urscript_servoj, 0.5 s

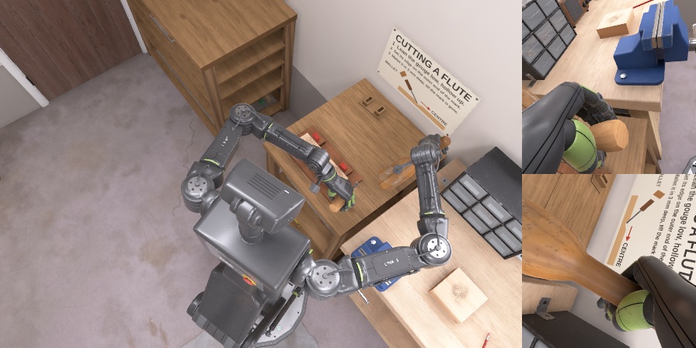R joints 88 43 -84 78 51 -61 -18, 681 -326 1066, 35 -64 -68, 74 64 -21, 0, tips 14 51 119, 21 47 124, 5 36 118, -13 47 122, -27 48 108. L joints 82 17 -93 104 84 -44 18, 351 -130 974, -24 -12 -96, -28 96 -5, 26, tips -11 -25 119, 22 -63 123, 6 -70 125, -11 -75 123, -26 -71 110. Torso joints 464. Base. Camera -173 -203 2278, 33 26 -91, 59 -81 -2
servoj([1.5362, 0.7523, -1.4682, 1.3569, 0.8939, -1.0682, -0.3128]) # right
rq_move(255) # right
set_thumb([0.014, 0.051, 0.119]) # right
set_index([0.021, 0.047, 0.124]) # right
set_middle([0.005, 0.036, 0.118]) # right
set_ring([-0.013, 0.047, 0.122]) # right
set_little([-0.027, 0.048, 0.108]) # right
servoj([1.4271, 0.2882, -1.6301, 1.8170, 1.4672, -0.7696, 0.3127]) # left
rq_move(185) # left
set_thumb([-0.011, -0.025, 0.119]) # left
set_index([0.022, -0.063, 0.123]) # left
set_middle([0.006, -0.070, 0.125]) # left
set_ring([-0.011, -0.075, 0.123]) # left
set_little([-0.026, -0.071, 0.110]) # left
set_torso([0.464])
set_base([0.000, 0.000, 0.0000])

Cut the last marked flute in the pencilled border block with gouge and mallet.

servoj([1.4868, 0.8192, -1.5191, 1.6128, 0.5814, -1.0632, -0.0867]) # right
set_thumb([0.030, 0.086, 0.091]) # right
set_index([0.018, 0.019, 0.106]) # right
set_middle([0.005, 0.035, 0.118]) # right
set_little([-0.027, 0.048, 0.109]) # right
servoj([1.3477, 0.1705, -1.6714, 1.6298, 1.5121, -0.7576, -0.0908]) # left
rq_move(224) # left
set_thumb([0.002, -0.057, 0.110]) # left
set_index([0.021, -0.051, 0.120]) # left
set_middle([0.006, -0.060, 0.122]) # left
set_ring([-0.012, -0.070, 0.122]) # left
set_little([-0.026, -0.069, 0.109]) # left
set_torso([0.465])
set_base([0.000, 0.000, 0.0005])
